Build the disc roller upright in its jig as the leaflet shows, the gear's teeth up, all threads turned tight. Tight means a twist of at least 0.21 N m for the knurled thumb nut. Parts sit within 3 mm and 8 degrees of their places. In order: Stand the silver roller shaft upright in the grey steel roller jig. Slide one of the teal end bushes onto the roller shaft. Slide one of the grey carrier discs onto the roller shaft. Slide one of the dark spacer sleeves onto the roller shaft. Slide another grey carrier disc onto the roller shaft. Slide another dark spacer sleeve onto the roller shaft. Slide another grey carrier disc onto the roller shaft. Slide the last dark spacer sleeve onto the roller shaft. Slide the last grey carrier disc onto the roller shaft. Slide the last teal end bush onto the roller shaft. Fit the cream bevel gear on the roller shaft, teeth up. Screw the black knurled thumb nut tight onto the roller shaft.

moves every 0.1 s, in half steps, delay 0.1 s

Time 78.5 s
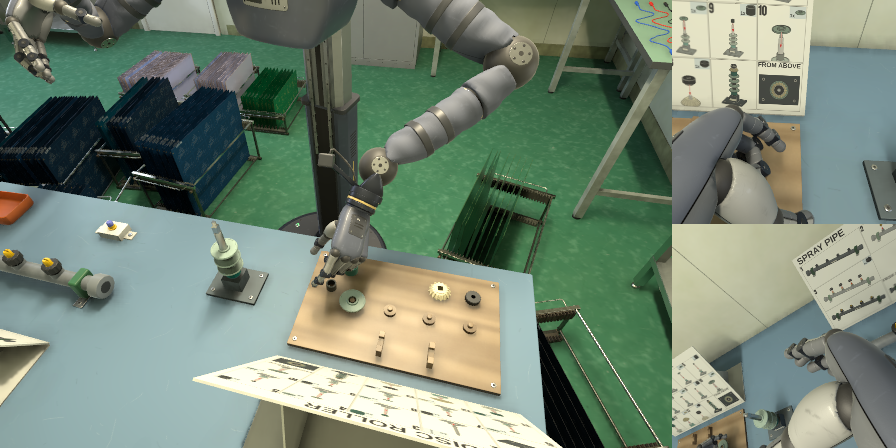C547 R389559416578544455439533427096t515488623i521606624m504606625r487607622l472604602e348586512 L489652369440580497495500600042t515493624i515415626m507456574r490460565l478461560e580580432

L544522495500506494500e510476496
L524512499e504484494
Le500496498
L500500500m500500501
hold
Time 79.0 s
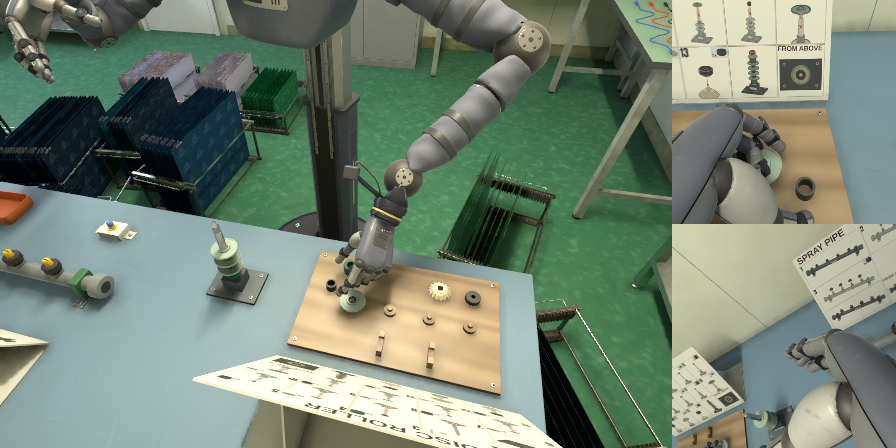C547 R389559416578544455439533427096t515488623i521606624m504606625r487607622l472604602e348586513 L496656368442582499499501600042t515493624i515415626m507456574r490460566l479461560e581576432

L500502500t500497500i500503500
L494508500t500496500i500504500
L490512500t500496500i500504500
L488516502502500500500t500496500i500504500
L488516502t500496500i500504500
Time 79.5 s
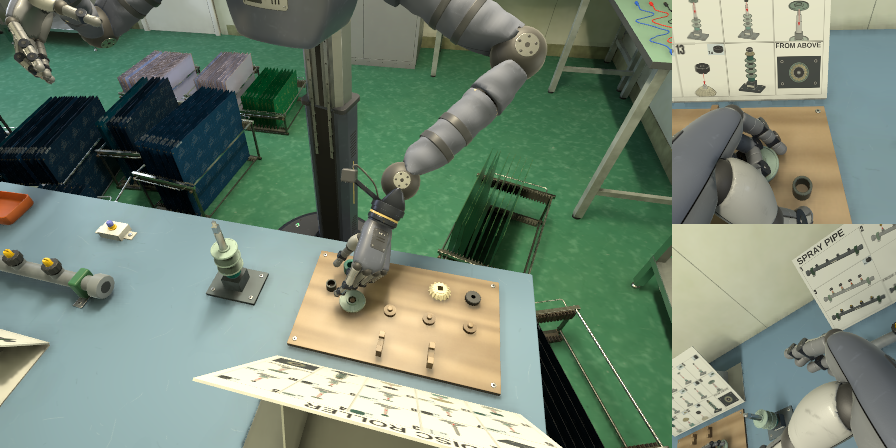C547 R389559416578544455439533428096t515488623i521606624m504606625r487607622l472604602e348586513 L494659368442582499499500600035t515488624i515420626m507456575r490460566l479461560e580579432

L488516500i500505500
L490518502t500497500i500505500
L492520502t500496500i500506500
L494520500t500496500i500506500
L496512500t500496500i500506500
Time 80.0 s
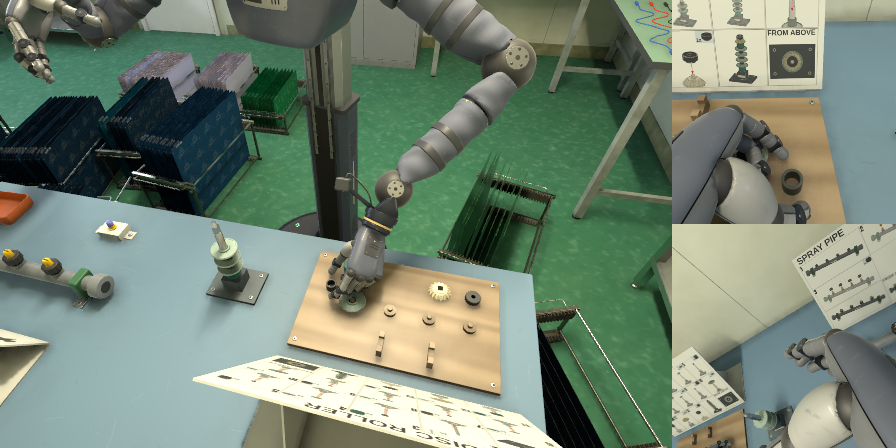C547 R389559416578544455439533428096t515488623i521606624m504606625r487607622l472604602e348586513 L492664368442582499498500600025t515482624i515428626m507456575r490460566l479461560e577585432

Lt500496500i500506500
Lt500496500i500506500
Lt500495500i500506500
Lt500495500i500506500
Lt499495500i500507500
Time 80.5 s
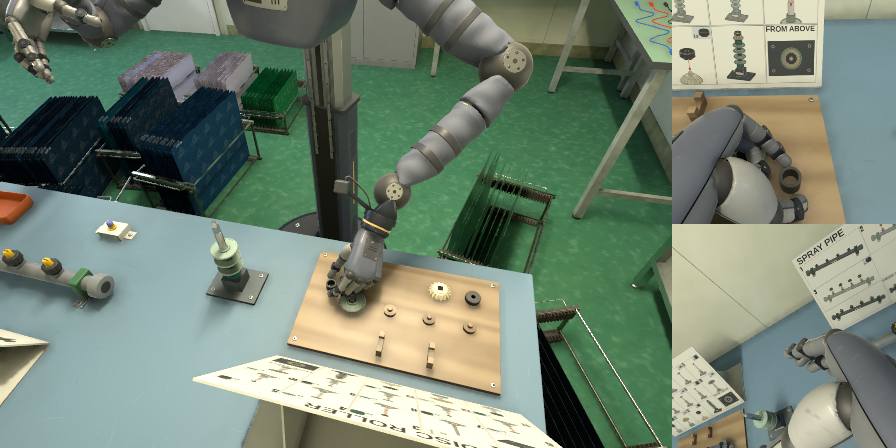C547 R389559416578544455439533428096t515488623i521606624m504606625r487607622l472604602e348586513 L492664368442582499498500600016t515477625i515436626m507456575r490460566l479461560e577585432

Lt499495500i500507500
Lt500495500i501507500
Lt500498500i500503499
Lt501492498i502509497m500500498r500500499l500500499
Lt501485496i502514494m500500497r500500497l501500497
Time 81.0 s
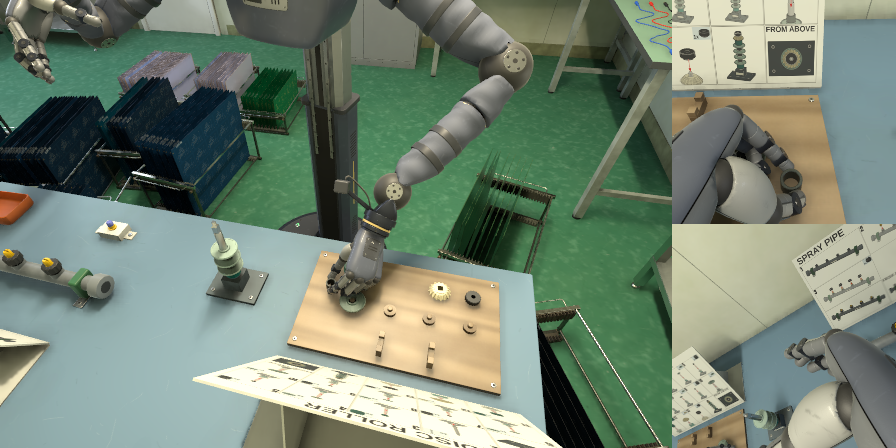C547 R389559416578544455439533428096t515488623i521606624m504606625r487607622l472604602e348586513 L492664368442582499498500600010t515474625i516442626m507456574r490460565l478461559e577585432

Lt502481494i503517493m500500497
Lm500500497r500500497
Lt502481494i503518493m500500497r500500497l501500498
Lm500500497l500500498
L500490500t501482495m500500497r500500497l500500498
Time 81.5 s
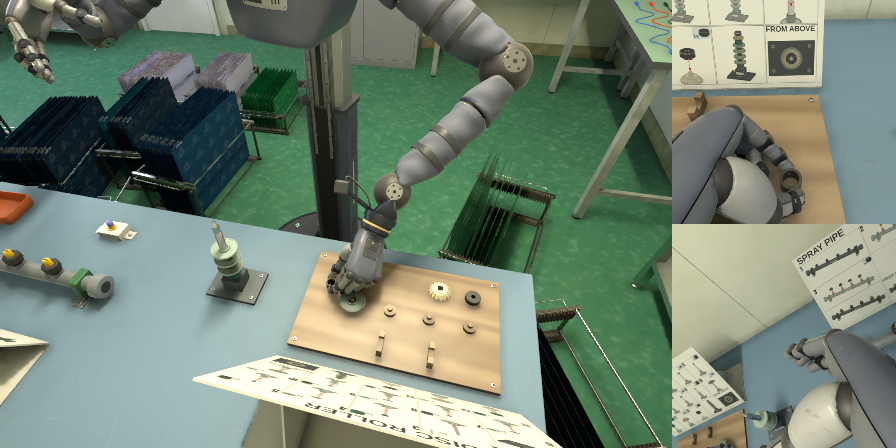C547 R389559416578544455439533428096t515488623i521606624m504606625r487607622l472604602e348586513 L492664368442582499498500600008t515472624i516442625m507456569r490460561l479461556e577585432

L500474500m500500497r500500497l500500498
L498454500500498500500
L492436502500494500500m500500497r500499498l500499498
L476428503500492500500
L456424507500492500500
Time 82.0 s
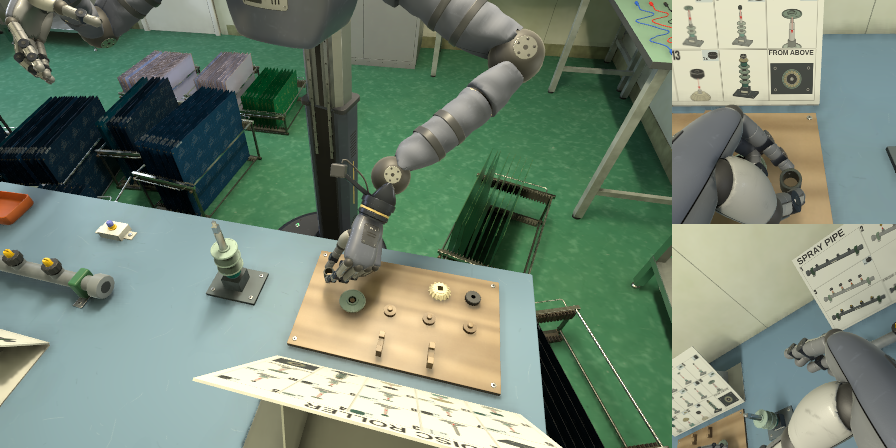C547 R389559416578544455439533427096t515488623i521606624m504606625r487607622l472604602e348586513 L488648368443582496494500600008t515472624i516442625m507456565r491460558l479460553e580578430

L442420506500492500500t502482495m500499498r499499499l500499498e487494476
L436420506500492500500e479506473
L436420508500492500500
L436422508500492500500m500500499r500498499
L434424508500490500500
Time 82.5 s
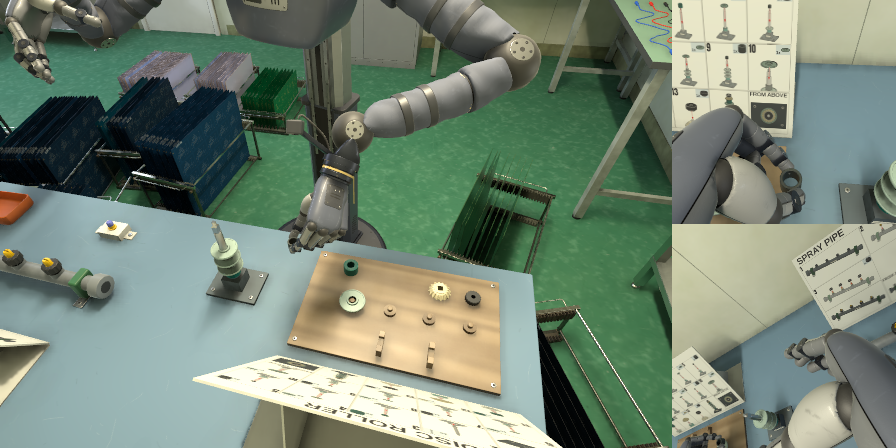C547 R389559416578544455439533428096t515488623i521606624m504606625r487607622l472604602e348586513 L471626370443582491485500599009t515472624i516442625m507455563r490458556l478459551e573581424

L432428508500490500500
L432440508500492500500
L432458508500494500500e425544468
L432478508500494500500e421542473
L432492508500494500500e417542481
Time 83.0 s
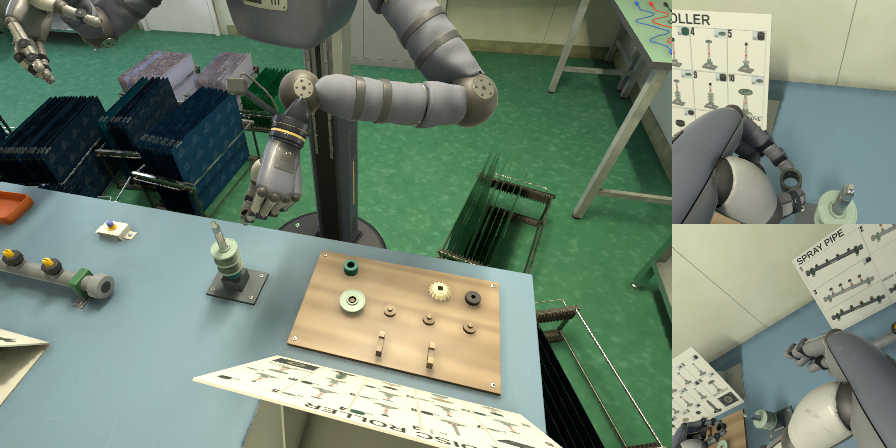C547 R389559416578544455439533428096t515488623i521606624m504606625r487607622l472604602e347586512 L454615372444582488479500598009t515472624i516442625m507455563r490457556l478459551e554594416

L434500508500494500500e422536485
L444506506500494500500
L460506505
hold
hold
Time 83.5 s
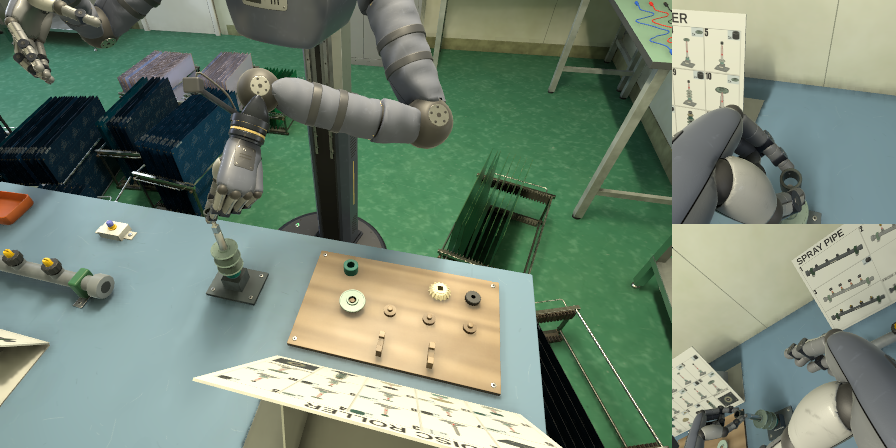C547 R389559416578544455439533428096t515488623i521606624m504606625r487607622l472604602e348586513 L441615373445582486475500597009t515472624i516442625m507455563r490457556l478459551e539601414

hold
hold
L500512500
L500524498
L500530500
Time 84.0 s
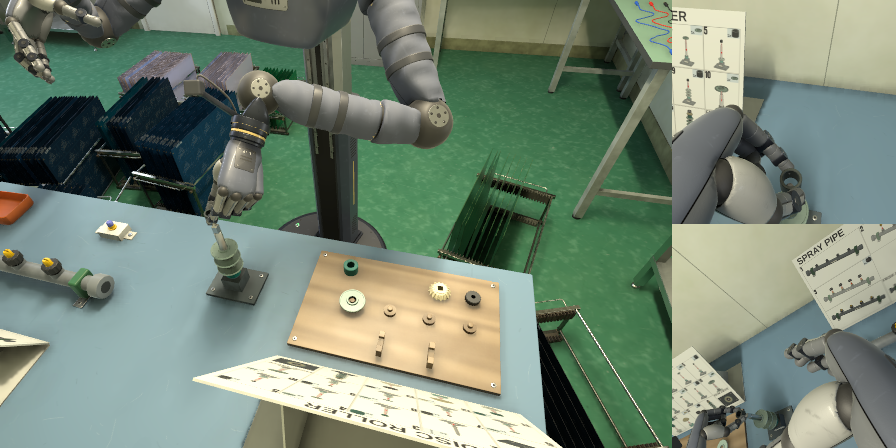C547 R389559416578544455439533428096t515488623i521606624m504606625r487607622l472604602e348586513 L442619373445582486475500597009t515472624i516442625m507455563r490457556l478459551e539602415

L500532500
L500534500
L500536500
L500544500
L500552502e506508512
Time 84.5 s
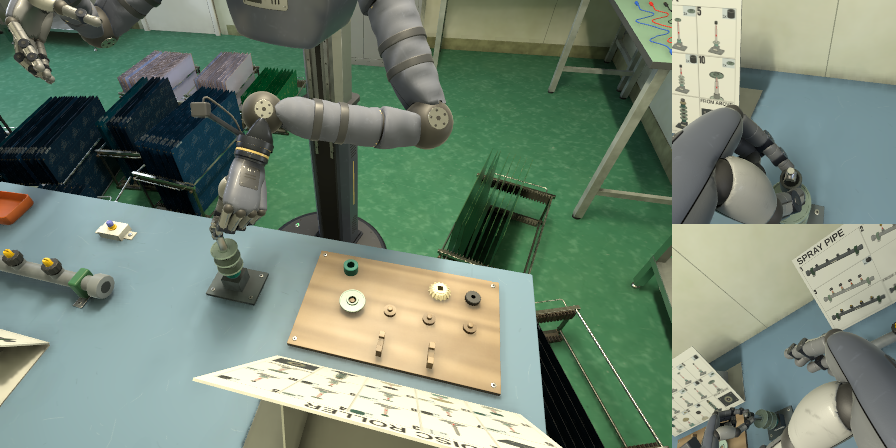C547 R389559416578544455439533428096t515488623i521606624m504606625r487607622l472604602e348586513 L442630373444582486475500597009t515472624i516442625m507455563r490457556l478459551e541604418

L500544500
L502530500
L500516500
hold
L500500502
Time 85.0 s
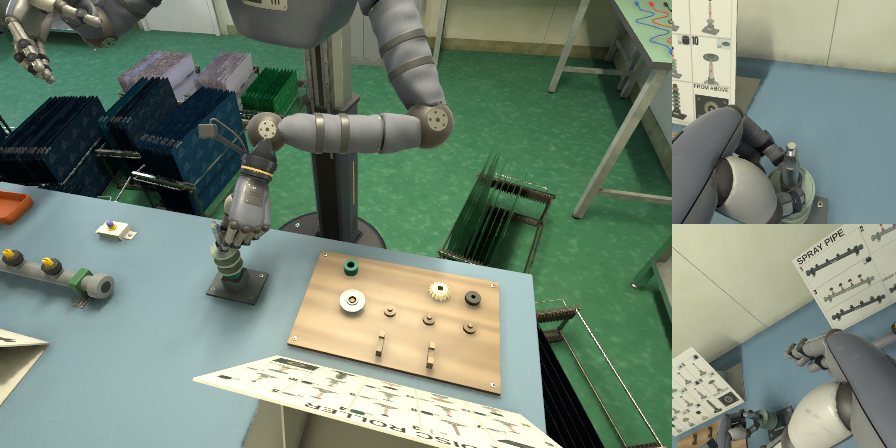C547 R389559416578544455439533427096t515488623i521606624m504606625r487607622l472604602e348586513 L442635373444582486475500597009t515472624i516442625m507455563r490457556l478459551e541606420

hold
hold
Lt501486496i502513495
L500500500500498500500t500495499i501505499
Lt500501500i500499500
L504500502500498500500t500502500i500498500
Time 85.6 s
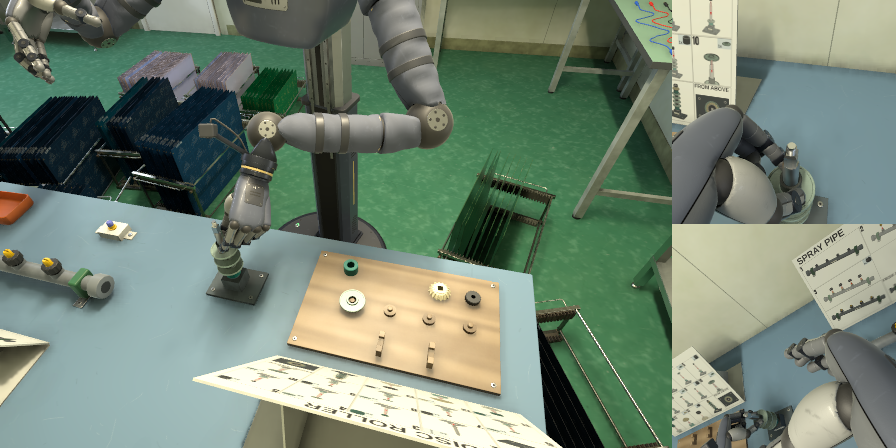C547 R389559416578544455439533428096t515488623i521606624m504606625r487607622l472604602e348586513 L442635373444582485474500597010t515473624i516441626m507455563r490457556l478459551e541606420

L524492507500494502500t500503500i499497500
L548482512498490504500t500504500i499496500
L568482512496488506500t500511500i499486500m500501505r500501502l500500503
L578490509496488506500t500517500i500479500m500501504r500502506l500501503
L584508497496486508500t500523500i500474499m499501507r500501504l501502506e573466522
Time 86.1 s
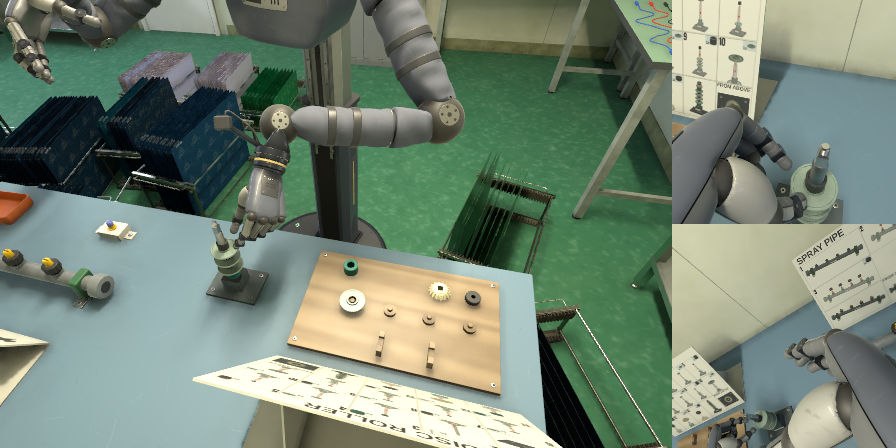C547 R389559416578544455439533427096t515488623i521606624m504606625r487607622l472604602e348586513 L455632375443579479466501594028t515484625i515427626m507456566r490458558l478459553e553603425

L587526485498484508500t500516500i500481499m499501507r500501503l500501504
L585538479498484508500t500507500m500500506r500502504l500500503
L585542475496484508500m500500504l500500502
L587542475496484508500e549468526
L587542477496482506500r500500502l501500501e541468521
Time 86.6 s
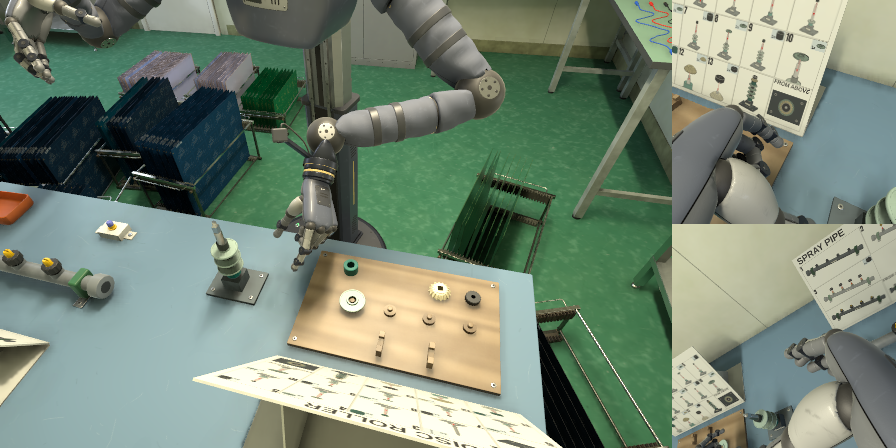C547 R389559416578544455439533427096t515488623i521606624m504606625r487607622l472604602e347586513 L477641370441575469454501589051t515499625i515408625m506457574r490461564l478460558e570593432

L585542477496482506500r500499501l501500501e533474523
L581542479496484508500r500499501e529480523
L577540482496486506500r500499501l500501501e523490529
L568536486496486506500e517506541
L558532490498488506500e509518546
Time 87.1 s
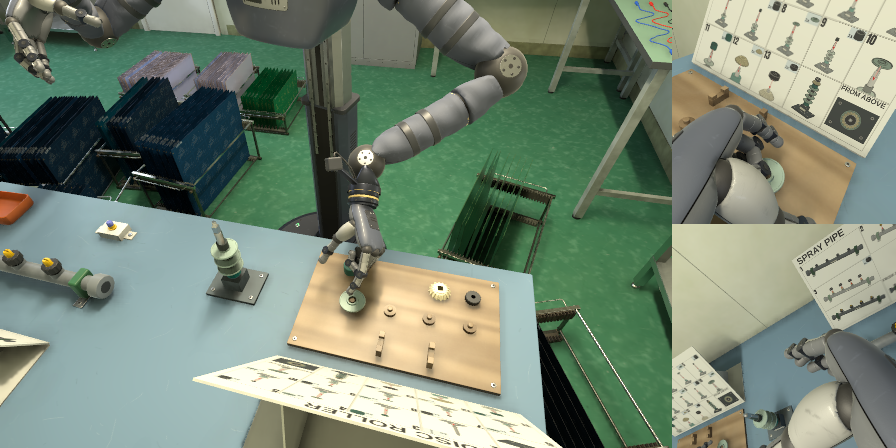C547 R389559416578544455439533427096t515488623i521606624m504606625r487607622l472604602e348585513 L501652363442569456440500580051t515499625i515408625m506457574r490460566l479461559e578589440

L546526493498490504500e505520542
L524514497e501514526
L506504500
hold
hold
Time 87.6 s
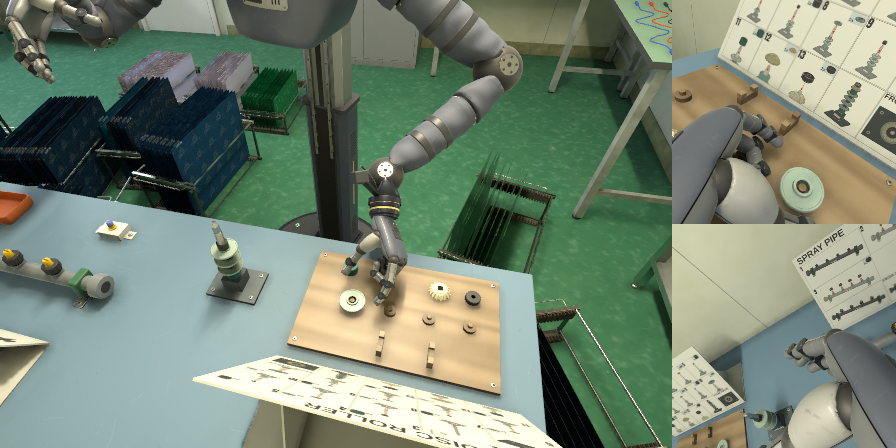C547 R389559416578544455439533428096t515488623i521606624m504606625r487607622l472604602e347586512 L507656362443567453437500577051t515499625i515408625m506457574r490460566l479461559e578592446

hold
hold
hold
L498500500
hold
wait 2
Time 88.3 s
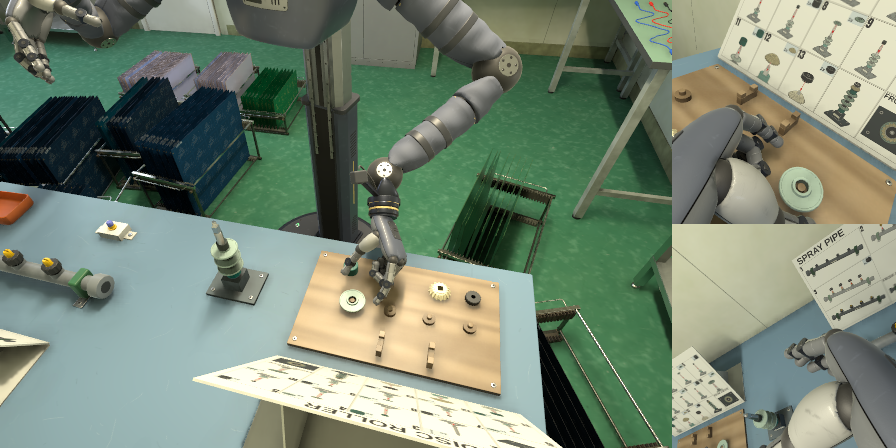C547 R389559416578544455439533427096t515488623i521606624m504606625r487607622l472604602e347586512 L507656362443567453437500577051t515499625i515408625m506457574r490460566l479461559e578592446

L492510492t500496500i500506501e486522510
L484522485e473540515
L484526485i500505500e472536511
L488522490t500497500i500503500
L490522494t500497500i500502500
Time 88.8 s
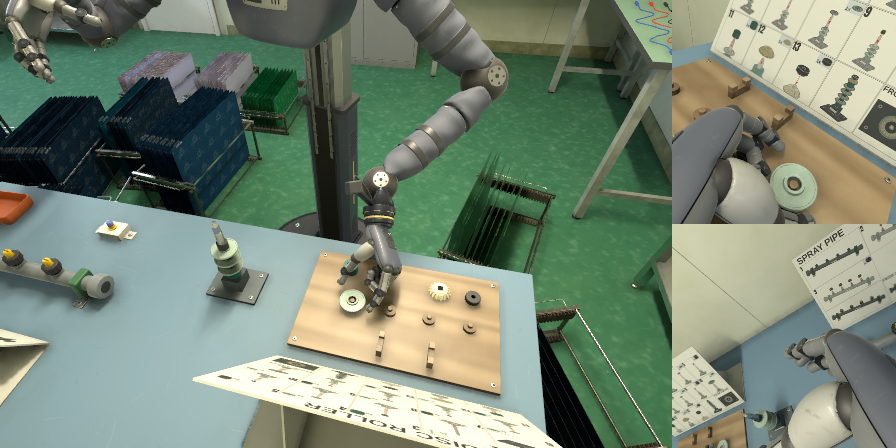C547 R389559416578544455439533428096t515488623i521606624m504606625r487607622l472604602e348585513 L503662359443567453437500577043t515494625i515415626m506457574r490460566l479461559e573599448

L492520496t500497500i500504500
L498512498t500497500
L500504500t500497500i500504500
Lt500497500i500504500
Lt500497500i500505500
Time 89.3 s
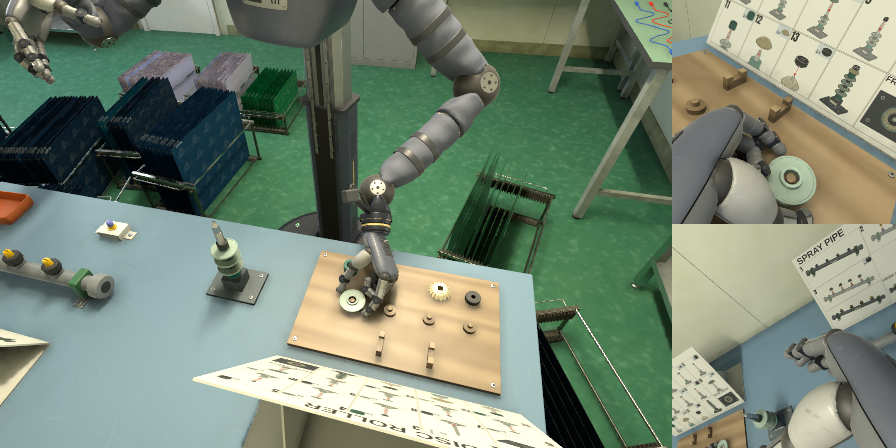C547 R389559416578544455439533428096t515488623i521606624m504606625r487607622l472604602e348585513 L503664359443567453437500577036t515490625i515421626m506457574r490460566l479461559e571602448

Lt500497500i500505500
Lt500497500i500506500
Lt500496500i500506500
Lt500499500i500502500
Lt500493499i501508498m500500499r500500499l500500499
Lt501486498i502514497m500500497r500500497l501500497
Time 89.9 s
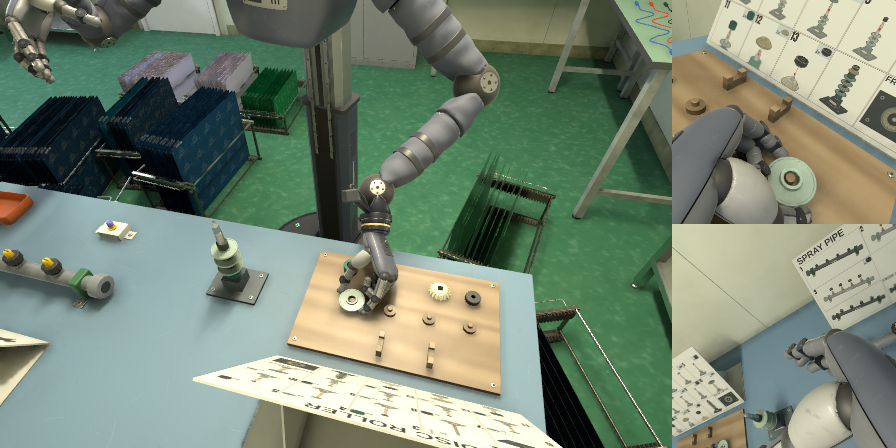C547 R389559416578544455439533428096t515488623i521606624m504606625r487607622l472604602e348585513 L503664359443567453437500577032t515488625i515425626m506457574r490460566l478461559e571602448

Lt501482497i502517496
Lm500500497r500500497l501499497
Lt501481497i502518496m500500497r500500497l501499497
Lm500500497r500500497
L500496500m500500497r500500497l500500498
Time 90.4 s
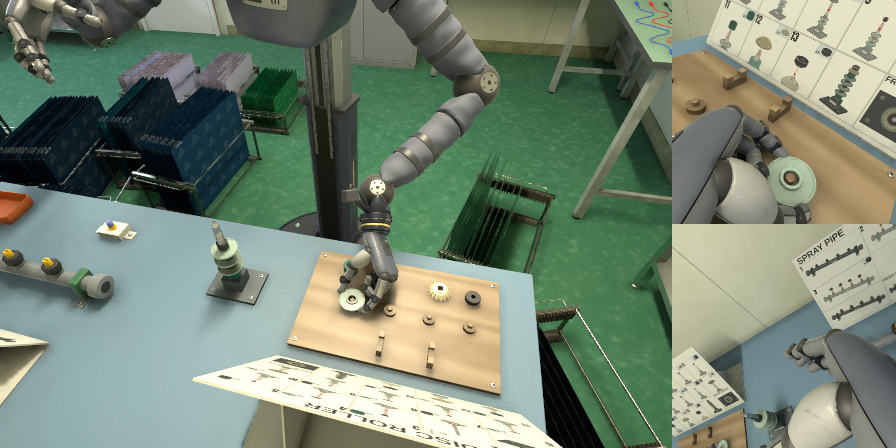C547 R389559416578544455439533428096t515488623i521606624m504606625r487607622l472604602e348585513 L503664359443567453437500577030t515487624i515426625m506457569r490460561l479460555e571602448

L500480500500502500500m500500497r500500497l500500498
L500462500
L492442502500506500500m500500497r500499498l500499498e527462479
L476428505500512500500e529454469
L452424510500516500500e515466466
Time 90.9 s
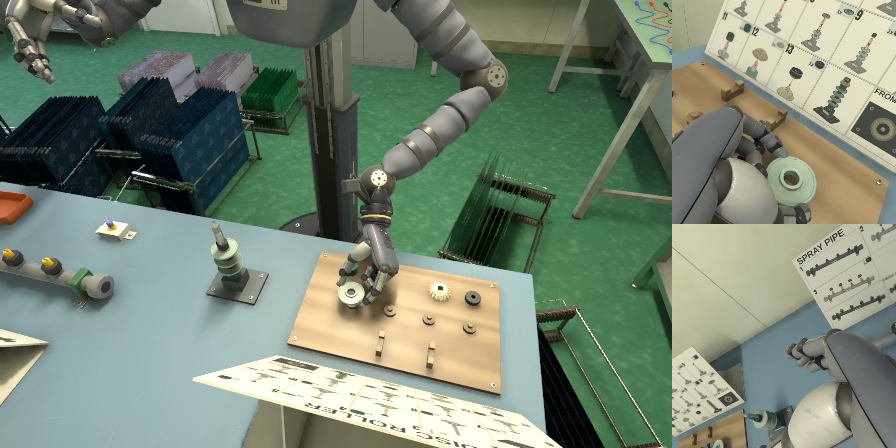C547 R389559416578544455439533427096t515488623i521606624m504606625r487607622l472604602e348586513 L501654359441567455439500580030t515486624i515426625m506456565r491459558l479460552e576594444

L429426516500516500500m500499498r499499499l500499499e499484468
L419428517500516500500e489492466
L419428517500518500500
L419428517500518500500r500499499
L419428519500518500500
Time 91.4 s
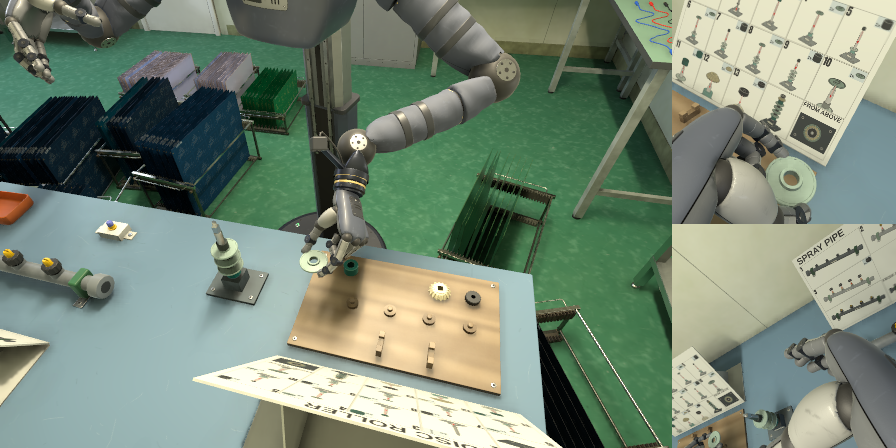C547 R389559416578544455439533428096t515488623i521606624m504606625r487607622l472604602e348585513 L479632364434567466454500589031t515486624i515426625m506455563r490458557l478459551e572593435

L417430519500516500500
L417436517500516500500e453518458
L421450517500516500500
L425468518500514500500
L427484518500512502500
